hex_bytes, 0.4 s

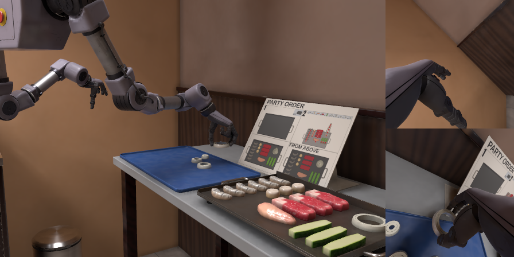R 119 319 1491, 0 100 0, 99 0 16, 59, tips 15 7 125, 24 81 126, 5 81 125, -12 42 57, -28 39 52. L -437 172 1749, -2 88 48, -29 45 -84, 96, tips 15 12 123, 26 -105 124, 5 -106 125, -16 -106 122, -40 -102 103. Base. Camera 1261, 0 17 98, 100 0 0

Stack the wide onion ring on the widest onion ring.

8008008008008008008AA80080080080080080080080080080080080080080080080080080080080080000080080080080080080080080080080080080080080080072325261B
